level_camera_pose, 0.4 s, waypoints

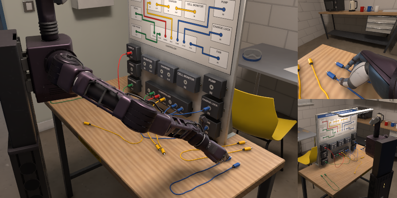R 289 710 915, 40 76 51, 70 10 -70, 16, tips 13 20 104, 13 59 105, 6 37 62, -8 34 56, -18 33 50. Base. Camera 1568, 0 45 89, 100 0 0
R572678479540576551570510430016t500500500i500500500m500500500r500500500l500500500 B500500500

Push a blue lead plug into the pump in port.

R573679479541577550570508430016m500500499
